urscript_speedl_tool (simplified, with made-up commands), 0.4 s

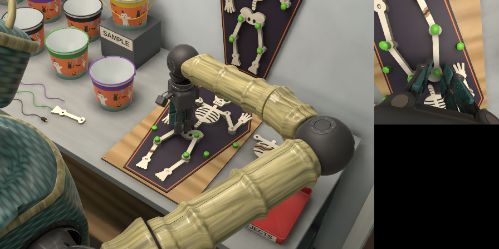R 26 1013 1030, 0 100 0, -39 0 92, 28. Camera 1057, 3 70 71, 100 -5 0

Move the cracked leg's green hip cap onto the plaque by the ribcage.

speedl(in_tool([-0.001, 0.000, 0.001, 0.00, 0.00, -0.02]), a=5)
rq_move(254)
